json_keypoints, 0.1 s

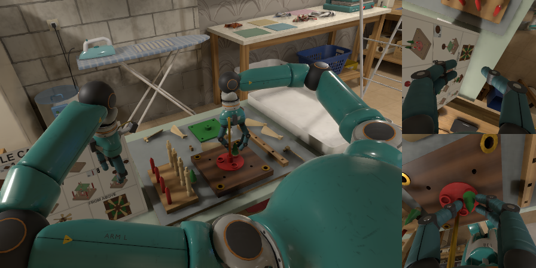R 484 -115 90, -15 5 -99, -43 -90 2, 23, tips 0 -21 145, 12 19 146, -12 19 146. L 488 305 212, 20 3 -98, -98 -8 -20, 45, tips 0 32 145, 12 -30 147, -12 -30 147. Base. Camera -108 403 671, 70 -45 -55, -58 -81 -8
{"right": {"points": [502.5, -121.5, 208.8, 493.3, -96.0, 89.9, 474.8, -134.5, 90.8], "thumb": [0.0, -20.5, 145.2], "index": [11.5, 19.3, 145.9], "middle": [-11.5, 19.3, 146.2]}, "left": {"points": [464.0, 301.1, 329.6, 456.4, 302.2, 205.6, 519.7, 307.3, 218.7], "thumb": [0.0, 31.7, 145.1], "index": [11.5, -30.2, 146.6], "middle": [-11.5, -30.2, 146.6]}, "base": [0.0, 0.0, 0.000]}

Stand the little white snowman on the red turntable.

{"right": {"points": [503.3, -122.0, 219.8, 494.1, -96.8, 100.9, 475.6, -135.0, 101.8], "thumb": [0.0, -20.0, 145.0], "index": [11.5, 20.3, 145.9], "middle": [-11.5, 19.5, 146.1]}, "left": {"points": [464.0, 301.1, 329.6, 456.3, 302.2, 205.5, 519.8, 307.3, 218.7], "thumb": [0.0, 31.6, 145.1], "index": [11.5, -31.0, 146.8], "middle": [-11.5, -31.0, 146.8]}}
